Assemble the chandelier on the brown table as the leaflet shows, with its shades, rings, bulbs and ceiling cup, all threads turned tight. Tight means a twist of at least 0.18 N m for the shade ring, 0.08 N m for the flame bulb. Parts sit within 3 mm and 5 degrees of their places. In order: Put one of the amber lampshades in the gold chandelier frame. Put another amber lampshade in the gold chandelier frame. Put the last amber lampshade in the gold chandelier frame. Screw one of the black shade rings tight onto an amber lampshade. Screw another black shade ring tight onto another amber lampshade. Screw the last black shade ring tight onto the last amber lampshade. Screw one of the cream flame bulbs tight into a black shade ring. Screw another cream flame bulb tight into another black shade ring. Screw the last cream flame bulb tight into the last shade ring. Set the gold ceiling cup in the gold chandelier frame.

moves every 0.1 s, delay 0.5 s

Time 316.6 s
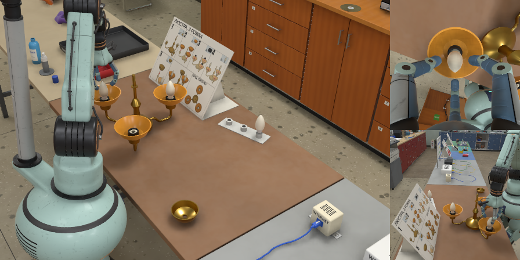C535 R408737670500600500559500419057t500464646i532518647m469518647e417634593

R553507506500474500500
R553509501500474499500
R555509497500474499500
R554509494500474500500
R552509492500474500500
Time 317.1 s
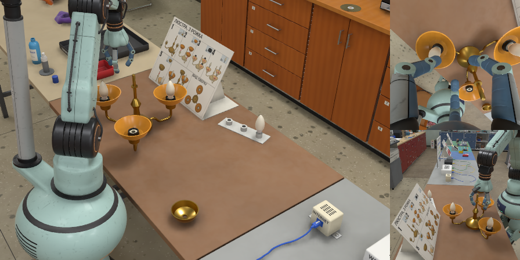C535 R433725674499600500592501460057t500464646i532518647m468518647e425633591

R552510489501474499500
R553509487501473499500
R553509485500474499500
R552510484500474499500
R550509484500474499500
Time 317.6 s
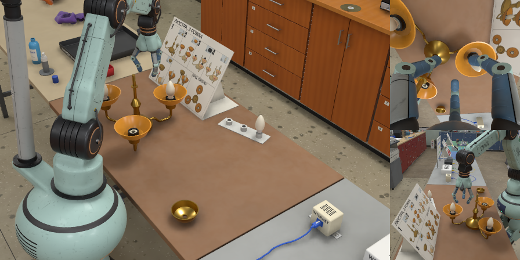C535 R459730672499600500600501503057t500464646i532518647m468518647e436638594

R551509483500474499500
R551509483500474500500
R551509483500474500500
R552509483501474499500
R551509483501474499500
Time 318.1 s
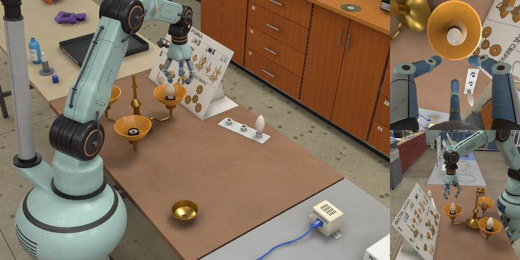C535 R491735663500600500584500555057t500464646i532518647m468518647e447642593

R551510483500474499500
R552510483500473499500
R552510484500474499500
R552511483500474499500
R550512483500474499500
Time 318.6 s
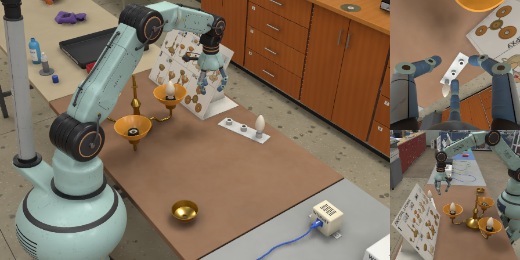C535 R516740655499600500553500585057t500464646i532518647m468518647e461650592

R547513484500475499500
R541514487500479499500
R531514491501484499500
R520514494501489499500
R510510497500494499500
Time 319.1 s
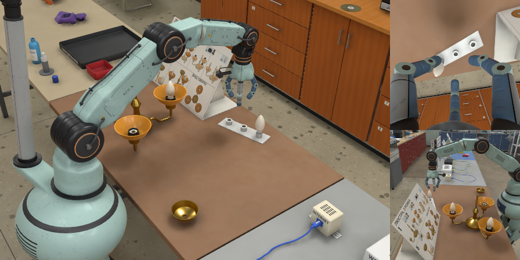C535 R545745645500600500505500600057t500464646i532518647m468518647e478667592

hold
hold
R500500500
hold
R500503500t500504501i496498500m504498500
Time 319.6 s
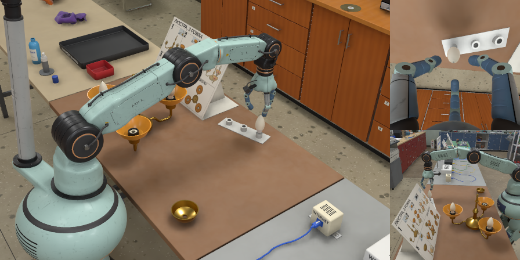C535 R559752640500600500478500598057t500464646i532518647m468518647e488684591

R499508499
R499516499t500501500i499499500m502499500
R499522499t500505498i493496498m507496498
R499526499t500502500i499499500m501499500
R500526500t500501500
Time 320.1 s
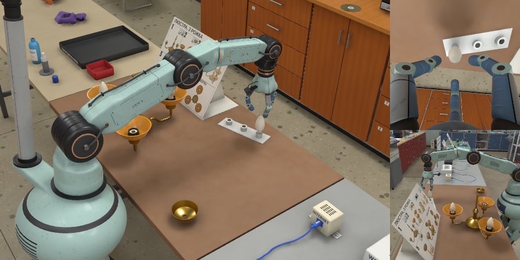C535 R559754640501600500478500598053t500466647i530517647m470517647e487684591

R500522500
R500515500
R500509500
hold
hold
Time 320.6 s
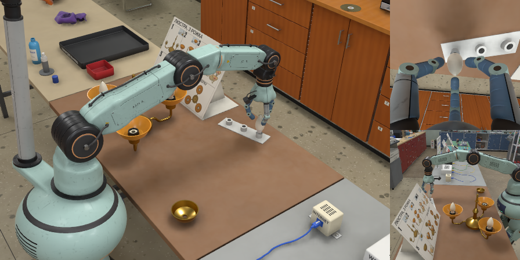C535 R559765640500600500478500598045t500469646i527515646m473515646e488687591

hold
R500500500
Rt500505500i495497500m506497500
Rt500512500i489494500m511494500
Ri489494500m511494500
Rt500511500i490495500
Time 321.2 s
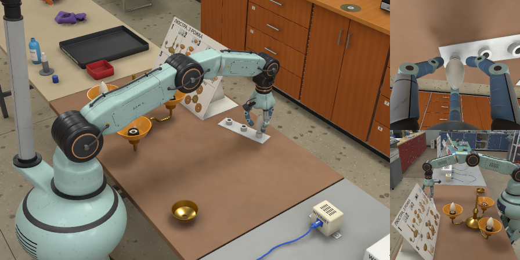C535 R559769640501600500478500598047t500468646i527515647m473515647e488688591

Rt500502498i496497497m504497497
Rt500505496i491494494m510494494
Rt500509494i486491491m515491491
Ri486493493m514493493
Ri487494494
hold
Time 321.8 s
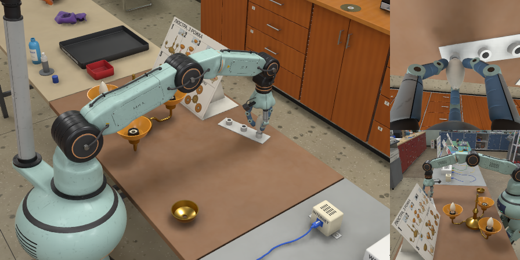C535 R559769640501600500478500598031t500477648i520512648m479512648e488688591

Ri487493494
Rm513493494
hold
R500499500
R500493500
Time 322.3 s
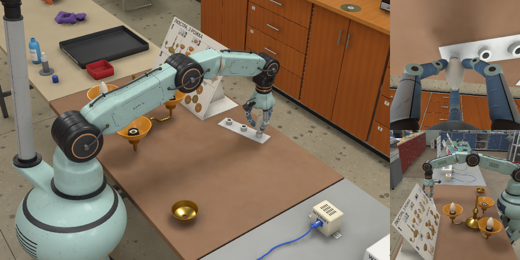C535 R559769640501600500478500598030t500477646i520511646m480511646e488688591

R500485500
R497474499500499501500
R493466498500497501500
R480464496500491500500
R465468493500484500500
R455474491500477500500
R452481490499473500500
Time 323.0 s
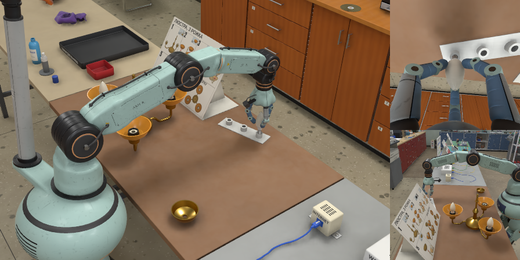C535 R558763640500600500477500597030t500477646i520511646m480511646e488685591

R451485489499472500500
R450488489499472501500
R449490489500471501500
R450492490500471501500
R449492490499472501500
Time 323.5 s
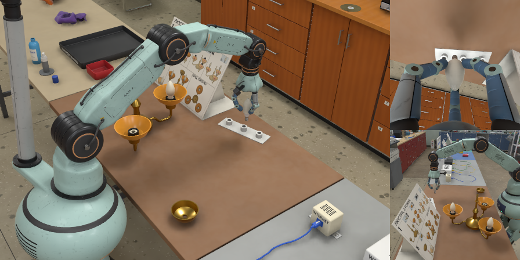C535 R540747636501600500447500585030t500477646i520511646m480511646e473656586

R449492489499472501500
R450492489500472501500
R451492490500472501500
R450492490499472500500
R450492490499472500500
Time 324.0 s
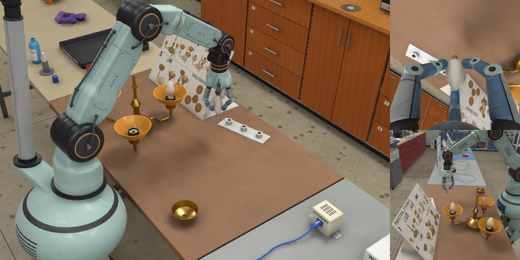C535 R513742630501600500411500545030t500477646i520511646m480511646e455637579

R451492490500472501500
R451492490500472501500
R451493490499472501500
R449494489499471501500
R449495490500472501500
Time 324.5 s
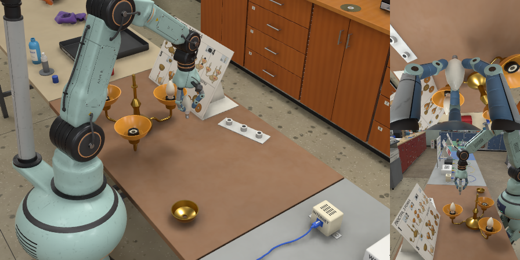C535 R485737625501600500400501493030t500477646i520511646m480511646e438626569

R451496490500472501500
R457501491499473501500
R465506493499475501500
R479510497500481502500
R493512500500488502500
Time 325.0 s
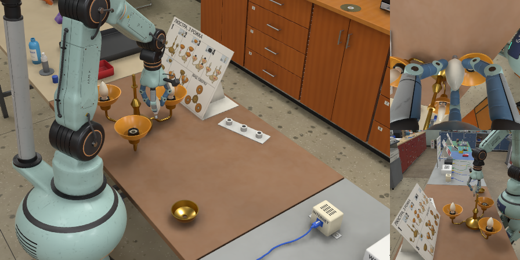C535 R454734618501600501422501438030t500477646i520511646m480511646e424620556

R500508500500494501500
hold
R500500500
hold
hold
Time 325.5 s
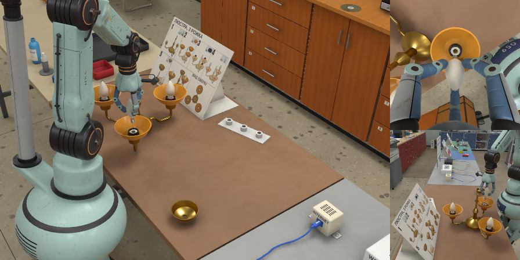C535 R442738616500600500448500414030t500477646i520511646m480511646e421619552

R500504500
R500508499
R500511499t500509497m512492494
R500513499
R500512499
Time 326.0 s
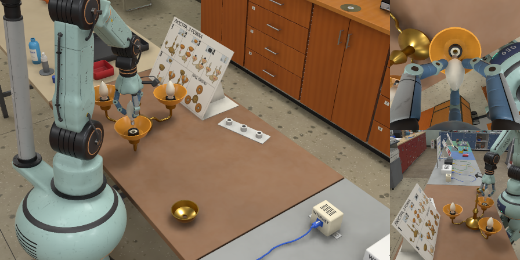C535 R442738616500600500449500414030t500477646i520511646m480511646e422619552

R500509500
R500507500
R500507499
R500507499
R500507500
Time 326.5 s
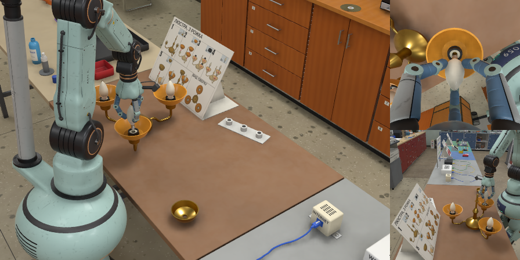C535 R442744615500600500449500414030t500476646i520511646m480510646e423620556

R500506500
R500505500500501500500
R500503500500507500500
R500501500500514500500
R500501500500525500500
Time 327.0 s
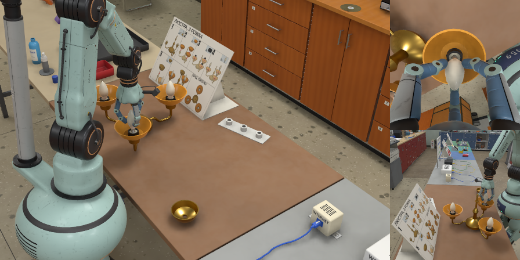C535 R442748615500600500449500414030t500476646i520511646m480510646e424620559

R500501500500536500500
R500501500499545500500
R501501500499550500500
R501501500500552500500
R500501500500552500500
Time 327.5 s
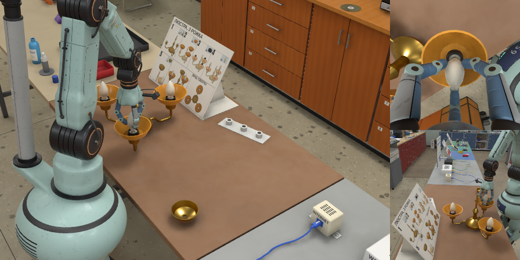C535 R442749615500600500432500427030t500476646i520511646m480510646e425621560

R500501500499552500500
R500501500499551500500
R500501500500552500500
R501501500500553500500
R501501500500553500500
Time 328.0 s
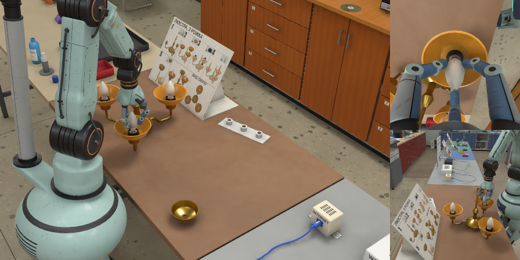C535 R442749615500600501402500519030t500477646i520511646m480511646e425621560

R500501500500553500500
R500501499500553500500
R500501499500553500500
R500501500500552501500
R500501500500551501500
